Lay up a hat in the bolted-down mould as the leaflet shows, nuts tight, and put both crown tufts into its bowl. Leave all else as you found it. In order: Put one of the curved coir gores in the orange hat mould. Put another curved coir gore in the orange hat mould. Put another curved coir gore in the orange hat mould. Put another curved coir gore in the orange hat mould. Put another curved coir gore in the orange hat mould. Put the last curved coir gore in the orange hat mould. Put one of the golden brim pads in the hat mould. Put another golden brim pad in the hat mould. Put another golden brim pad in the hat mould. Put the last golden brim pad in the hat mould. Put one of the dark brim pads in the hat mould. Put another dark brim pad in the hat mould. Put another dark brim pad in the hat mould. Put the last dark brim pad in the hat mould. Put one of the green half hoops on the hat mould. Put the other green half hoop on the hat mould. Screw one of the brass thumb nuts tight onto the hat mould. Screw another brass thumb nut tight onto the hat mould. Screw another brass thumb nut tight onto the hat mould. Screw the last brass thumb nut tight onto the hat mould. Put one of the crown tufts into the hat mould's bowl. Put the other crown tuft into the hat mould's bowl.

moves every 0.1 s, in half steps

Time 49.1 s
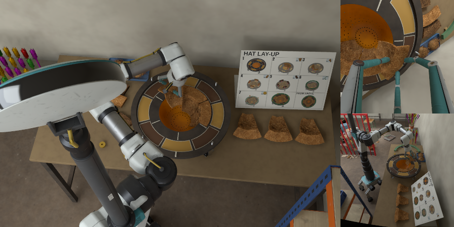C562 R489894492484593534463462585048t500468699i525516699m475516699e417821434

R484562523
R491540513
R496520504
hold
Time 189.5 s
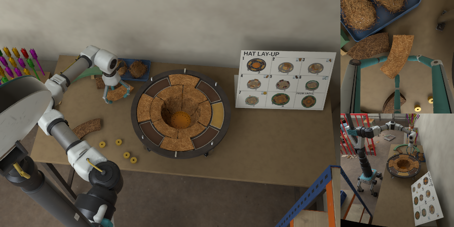C562 R421928499500600500544500410068t500460699i535520699m465520699e369836427

R506372498500480500500e502438498
R527360488500474500500e510434503
R556366477500470500500t500505500i496496500m503497500e521436510
R595394464500468500500e538442525
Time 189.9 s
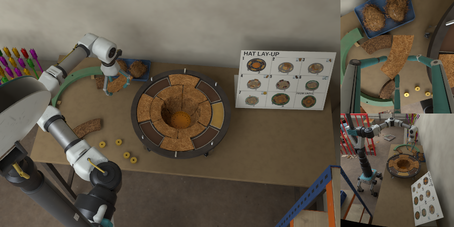C562 R425906498500600500556500417067t500460699i535520699m466520699e369824427

R623428454498468500500e551456536
R642460448498470500500e564470547
R650482446500470500500
R654496443500472500500
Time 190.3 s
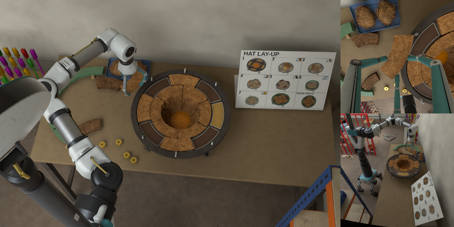C562 R447897491500600500571500429066t500461699i534519700m466520699e378817433

R652502443500474500500
R652504443500474500500e597498556
R652506443500474500500e605496554
R654506443500474498500e613498551
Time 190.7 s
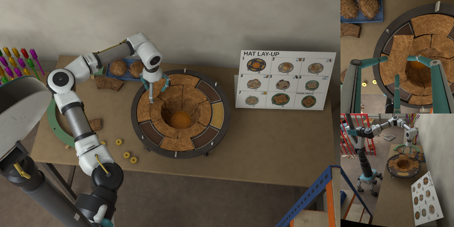C562 R473898482500600500581501441065t500461699i534519700m466519699e393815442

R654508443500474498500
R652506443500474498500
R652508443500474498500
R652506443500474498500
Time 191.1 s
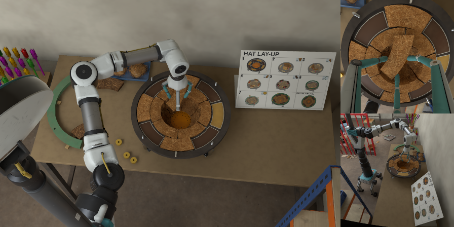C562 R500899473500600500589500454065t500461699i534519700m466519699e413816450

R652506443500474500500
R652506443500474500500
R648506444500476500500
R630506449500478500500
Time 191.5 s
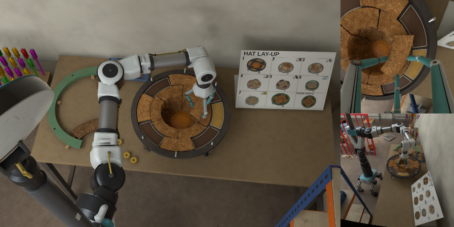C562 R526901464500600500595500468064t500462699i534519700m466519699e437821454

R609504457500482498500
R578502470502486498500
R551500480
R529500488502494500500
